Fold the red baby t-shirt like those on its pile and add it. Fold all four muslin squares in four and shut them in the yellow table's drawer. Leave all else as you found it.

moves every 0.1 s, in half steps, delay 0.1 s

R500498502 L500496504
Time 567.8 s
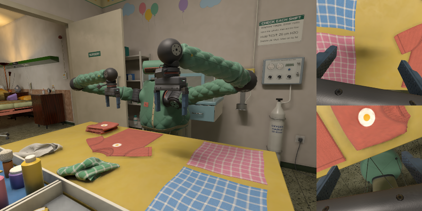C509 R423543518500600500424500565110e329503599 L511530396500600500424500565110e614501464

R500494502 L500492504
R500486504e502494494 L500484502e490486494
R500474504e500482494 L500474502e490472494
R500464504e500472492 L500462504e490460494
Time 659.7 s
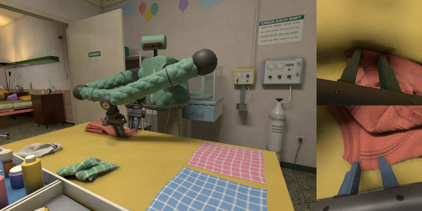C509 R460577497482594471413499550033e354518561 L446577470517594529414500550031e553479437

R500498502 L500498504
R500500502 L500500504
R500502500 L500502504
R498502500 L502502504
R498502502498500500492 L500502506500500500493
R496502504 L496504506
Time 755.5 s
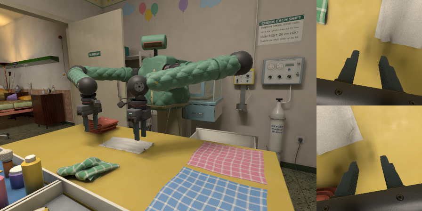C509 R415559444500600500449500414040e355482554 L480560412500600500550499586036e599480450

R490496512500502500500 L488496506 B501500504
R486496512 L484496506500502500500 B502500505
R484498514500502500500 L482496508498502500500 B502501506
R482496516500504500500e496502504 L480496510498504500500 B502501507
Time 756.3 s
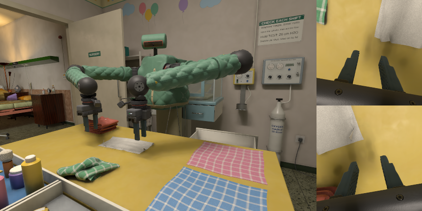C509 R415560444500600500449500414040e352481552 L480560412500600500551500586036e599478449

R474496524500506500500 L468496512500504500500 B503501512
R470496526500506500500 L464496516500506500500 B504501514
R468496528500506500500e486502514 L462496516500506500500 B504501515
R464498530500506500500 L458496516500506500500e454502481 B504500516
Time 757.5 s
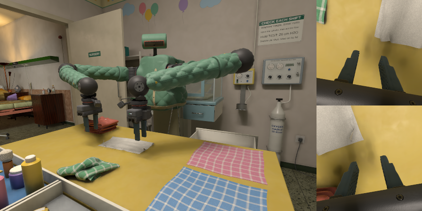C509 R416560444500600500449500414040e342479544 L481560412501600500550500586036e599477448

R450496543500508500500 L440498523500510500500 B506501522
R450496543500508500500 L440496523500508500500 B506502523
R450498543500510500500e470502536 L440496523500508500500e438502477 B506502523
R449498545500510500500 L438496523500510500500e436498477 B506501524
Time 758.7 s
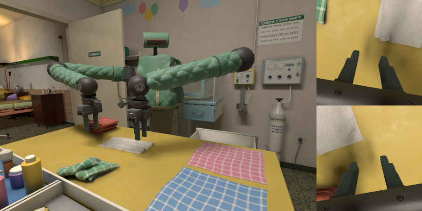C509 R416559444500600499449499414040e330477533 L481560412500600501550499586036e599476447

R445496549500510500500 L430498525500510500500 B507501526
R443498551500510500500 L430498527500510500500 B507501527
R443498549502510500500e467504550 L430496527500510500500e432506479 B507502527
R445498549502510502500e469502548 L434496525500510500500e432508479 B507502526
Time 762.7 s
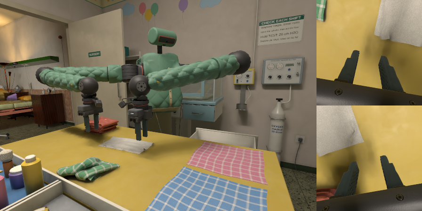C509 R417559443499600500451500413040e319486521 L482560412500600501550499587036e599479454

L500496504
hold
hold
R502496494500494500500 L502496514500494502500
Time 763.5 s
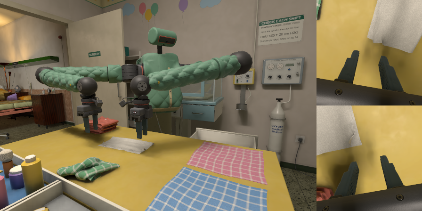C509 R417560440502600499462500408040e319486520 L482560418498600501539500592036e601480454

R512496474498468494500 L501498554502468506503e508506502
R514498476498468494500 L499498554500466506500
R516498480498468496500 L499498550500468506500
R518500482500466496500 L497500548500468504500
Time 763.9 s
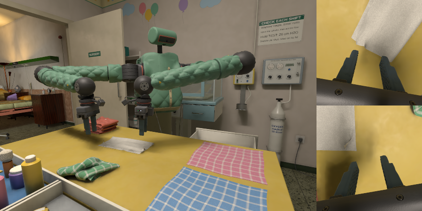C509 R420560434505600499484500401040e321485516 L481560429494600500516500599039e605479455

R516498482500468496500 L495500544502468504500
R518500484500468494500 L492500542500468506500
R520500486500468494500 L492500540500466506500e500506500
R522500486500468496500 L490500536500468504500
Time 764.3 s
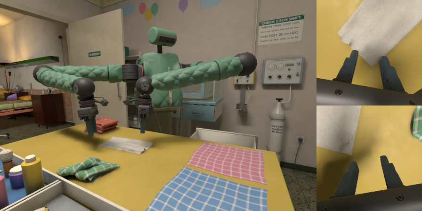C509 R423560430509600501508500400040e323485511 L480560437491600499492500600039e608481456

R522498488500466496500 L486500532500468504500
R524498490500468496500e518494462 L484500526498468504500
R524500492500468496500e518494462 L482500526498468504500
R528502494502468496500e520496462 L482500524498468504500
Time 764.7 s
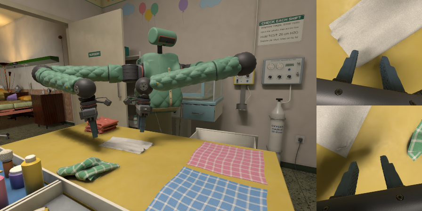C509 R428561427512599504532500405040e325485505 L477561443489599496468500595039e607481456

R530502498502468496500e520500462 L480502524498468506500
R532502500502468496500e522498462 L480502520498468506500
R536502504502468496500 L478504520498466504500
R538502506502468496500 L478504522498468504500
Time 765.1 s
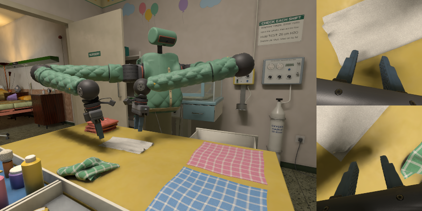C509 R434562426513599508553500415040e328484499 L473562447487599491447500585039e604482455

R538506508502468496500 L478506522498468504500
R538508510502466498500 L480508522496468504500
R540508512502468498500 L480510518496468502500
R542510516502466498500 L478512520498466502500e464512490
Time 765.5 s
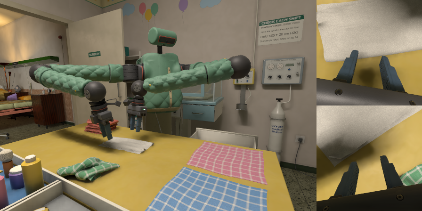C509 R442564427513598513572500431040e332484491 L468564452487598486428500570039e599484453

R540516518502468498500e529502456 L480516518498468502500e466518492
R534526520502470498500e528502460 L484524512498470502500e470526494
R532536522502474500500 L486536508498474502500e472538496
R522542520500482500500e522516472 L490542502498482500500e476536496
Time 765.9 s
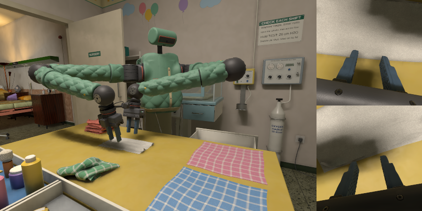C509 R449569431511598518586500449040e337485483 L464569454489598482414500552039e593487452

R516540516500488500500 L494542498500488500500
R506532512 L496532498
R506516508500498500500 L498516498500498500500
R504508506 L500508502
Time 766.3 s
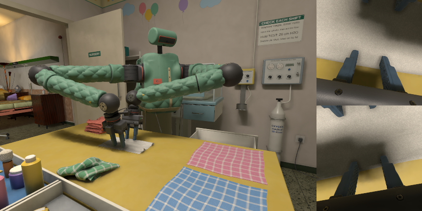C509 R452577433509598519589500455040e340487479 L462577453491598482411500545039e589493452

hold
hold
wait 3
R504496502 L504498500
L506498500
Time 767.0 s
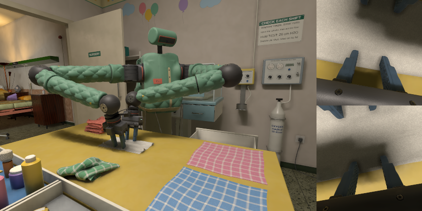C509 R452578433509598519590500455040e340488479 L462578453491598482411500545039e589494452

R504498502
hold
hold
R502496502
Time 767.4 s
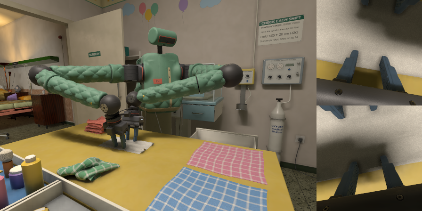C509 R453578433509598519590500455040e340488479 L463578453491598482411500545039e589494452

hold
R502498502 L502500502
R502502504 L502502502
R502504504 L500502502
R502502504500500500492 L500502502500500500492
R502502504 L500502502
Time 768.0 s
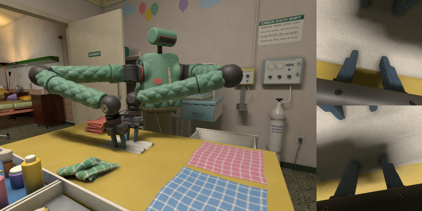C509 R453579433509598519590500455040e341488479 L463579453491598482411500545039e589495452

L500504500
hold
R500502502 L502502502
hold
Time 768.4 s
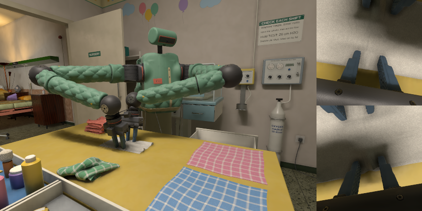C509 R453579434509598519590500455032e341488478 L462579453491598482411500545031e589495452

R500502502500500500493 L502502502498500500494
hold
hold
hold
R502502502500500500493 L502502502500500500492
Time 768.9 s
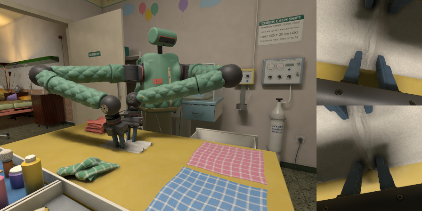C509 R453579434509598519590500455025e341488479 L462579453491598481411500545026e589495452

hold
hold
hold
R500500502500500500493 L502502502500500500492
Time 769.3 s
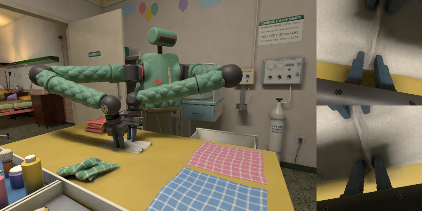C509 R453579433509598519590500455019e341488478 L462579453491598481411500545019e589495452

hold
R502502504
R502502504
R502502504498500500494 L502502502500498500494
R502502502500500500494 L502504502500498500494
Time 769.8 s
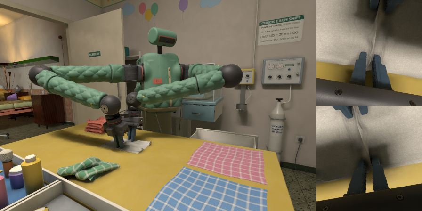C509 R453579433509598519590500455012e341488478 L462579453491598481411500545011e589495452

R500502502500500500500 L500502502500500500500
hold
hold
R502502504500500500495
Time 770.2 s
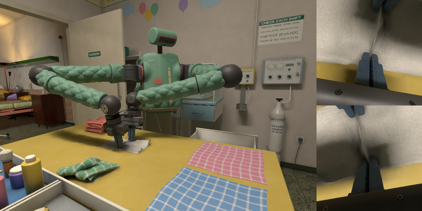C509 R453579433509598519590500455003e341488479 L462579453491598481410500544002e589495452

hold
hold
R500500502
hold
R502502502
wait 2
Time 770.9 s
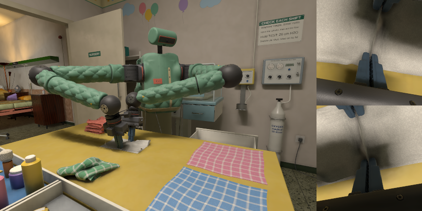C509 R453579433509598519590500455002e341488479 L462579453491598481410500544002e589495452

hold
L502504502
hold
L502502502
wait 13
L502504502
hold
L502502502
hold
hold
hold
hold
hold
hold
hold
hold
hold
L502504502
hold
L502502502
hold
R500502504
hold
hold
hold
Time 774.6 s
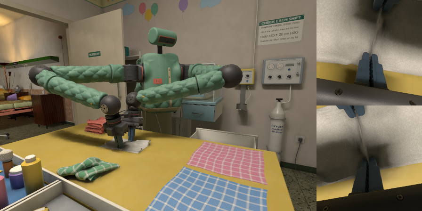C509 R453579433509598518590500455002e340488479 L462579453491598481410500544002e589495452

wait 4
R502496502 L502498502
R502490502 L502490502
R502480504 L502480502500500500495
R500472504 L502472504
R500468504 L502468504
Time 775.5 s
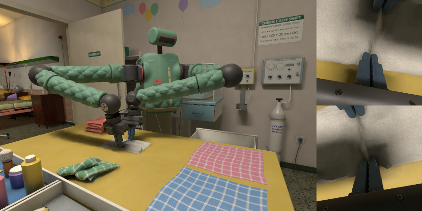C509 R453577433509598519590500455002e340488479 L462577453491598482410500544002e589494452

R502468502 L500468504
R502470502 L500472502
R502476502 L502478502
R500484502 L502482502
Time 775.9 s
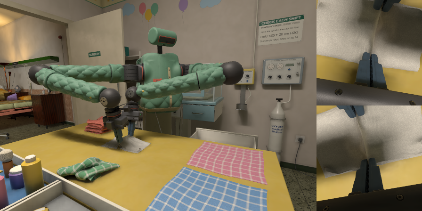C509 R453571434509598518590500455002e339486480 L462571453491598481410500544001e590491452

R502488502 L500486502
R502492502
hold
L502498504
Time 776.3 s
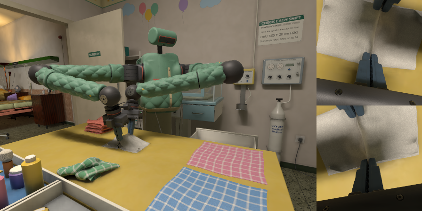C509 R453569433509598519590500455002e339486480 L462569453491598481410500544001e590490452

hold
hold
hold
R504498510502498500500
R508500516
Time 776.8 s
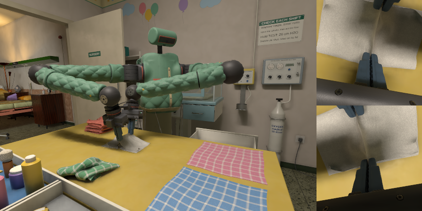C509 R453569434509598519590500456002e339486480 L462569453491598481410500544001e590490452

R510502520504500498500
R508502518504500498513
R506500512
hold
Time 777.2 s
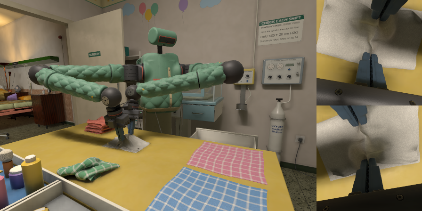C509 R454570437510597521590500456003e339487480 L462569453491598481410500544001e590490452

R502498502
R500498502500500500515
hold
R500496500
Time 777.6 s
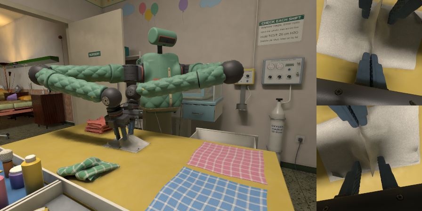C509 R454570437510597522590500456030e339487480 L462569453491598481410500544001e590490452

R496496488506500496500
R488498476512500494500
R484500470516500492500e510500488
R484498470516500492500
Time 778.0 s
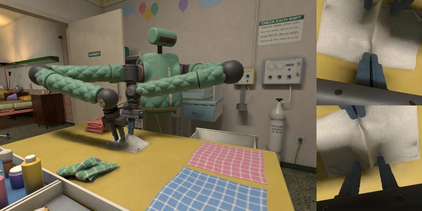C509 R452570433513595527590500456030e339487480 L462569453491598481410500544001e590490452

R486498470516500492500
R486498474514500494500
R492498484508500496500 L502496502
hold
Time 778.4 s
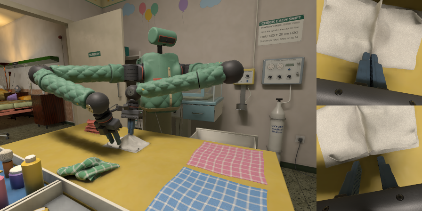C509 R449571427518591537590500456030e340487479 L462569453491598482410500544001e590490452

R502496502
hold
hold
R502506502496500502496
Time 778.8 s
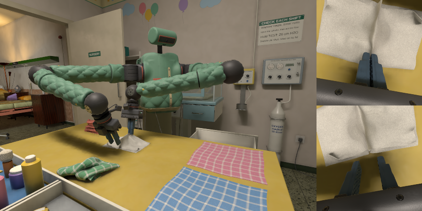C509 R449570427519591538590500456030e341487479 L463569453491598481410500544001e590490452

R502512500492502504491
R504516502490502506500
R504516502490500506496
R504516502490500506500
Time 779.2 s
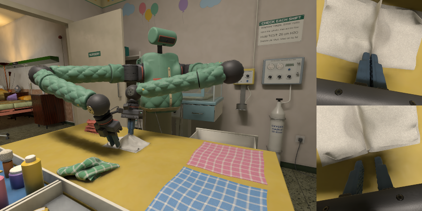C509 R449574427516593533590500456017e341488478 L462569453491598481410500544001e590490452

R502514500490502506500
R504512506490500504500
R506510512490500504500
R508506514
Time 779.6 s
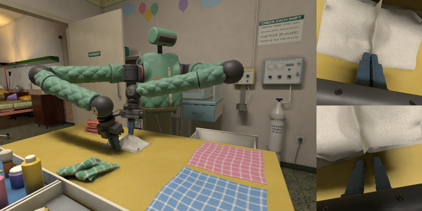C509 R450577427513596526590500456017e341488478 L463569453491598482410500544001e590490452

R508500516
R508498518
R508498516
R508498516
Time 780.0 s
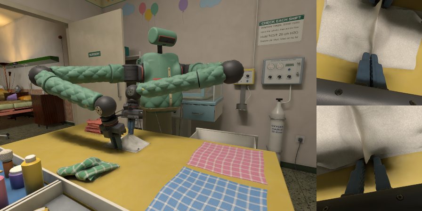C509 R451578430512596525589500455017e341489478 L462569453491598481410500544001e590490452

R508496516
hold
hold
R502498504
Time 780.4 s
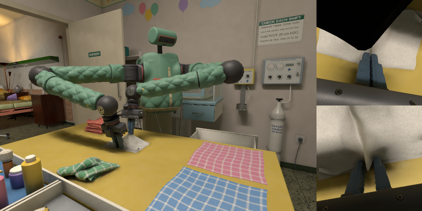C509 R452578432512596525589500455017e341489478 L463569453491598481410500544001e590490452

R502498504500500500492
R502496502500500500492
R502496502500500500493
hold
R502498502500500500495
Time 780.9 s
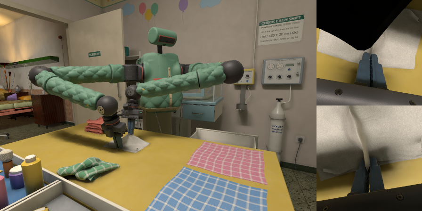C509 R452578432512596525589500455004e341489478 L462569453491598481410500544001e590490452

R500496502
hold
hold
hold
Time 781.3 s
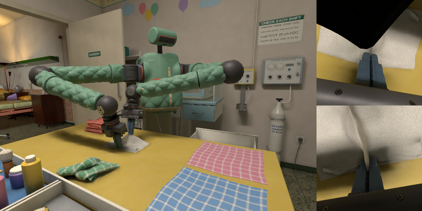C509 R452578432512596525589500455003e341489479 L462569453491598481410500544001e590490452

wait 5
R502490502498500502500 L500494502
R502480502496498502500e504492494 L502490502
R502468502494498504500e502488496 L502484504
R500458500492500504500e500488500 L502480504
R500454500494500504500e498486500 L502476504
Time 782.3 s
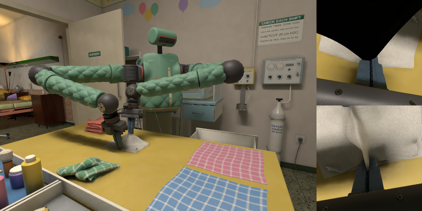C509 R452575432511597522590500456003e340487479 L463568453491598481410500544001e590489452

R500454502494500502500 L502476504
R502458502e500498500 L502474504e500488500
R502456502e500492500 L502472502e502486498
R502456502e502486498 L502470502e502488500
